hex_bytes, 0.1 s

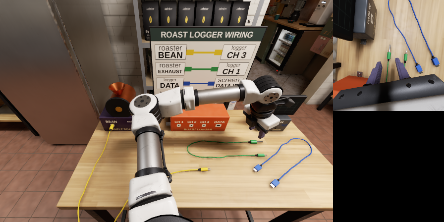R 363 438 384, 32 94 11, 31 0 -95, 38. Base. Camera 524, 0 65 76, 100 0 0

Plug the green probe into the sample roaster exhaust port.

8117FB8807DB7FB829A87800800800
